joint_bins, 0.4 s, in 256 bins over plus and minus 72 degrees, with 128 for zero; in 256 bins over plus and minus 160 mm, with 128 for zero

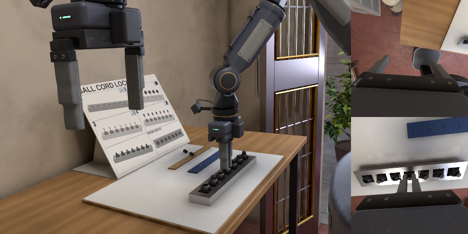R joints -9 41 -2 108 -32 37 39, 439 -152 57, 0 0 -100, -8 -100 0, 11. L joints -4 9 -14 92 -18 77 -6, 417 342 297, 0 0 -100, 0 -100 0, 110. Torso joints 508. Camera 151 675 369, 45 -87 -20, -89 -45 -5

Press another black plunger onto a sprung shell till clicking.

127 126 129 128 129 130 128 53 128 128 128 128 128 128 128 255 128
